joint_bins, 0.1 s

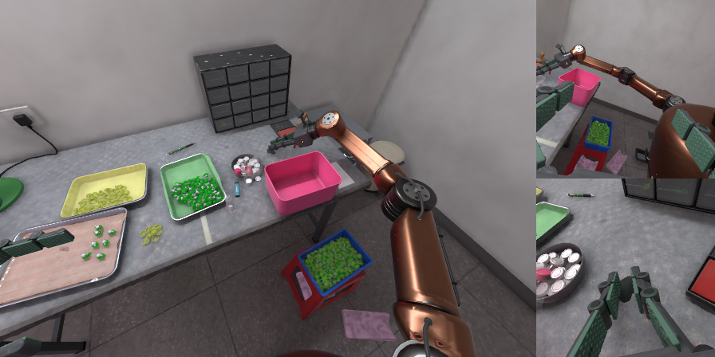R joints 87 68 -63 48 -42 57 -66, 935 -331 789, 54 62 -58, 75 -66 0, 19. L joints 56 55 22 106 -47 83 -20, 506 206 1076, -1 -100 -7, -99 0 13, 138. Torso joints 94. Camera 328 -31 1370, 58 -26 -77, -41 -91 0

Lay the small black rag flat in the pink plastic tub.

128 127 128 128 128 127 128 35 128 128 128 128 128 128 128 255 128
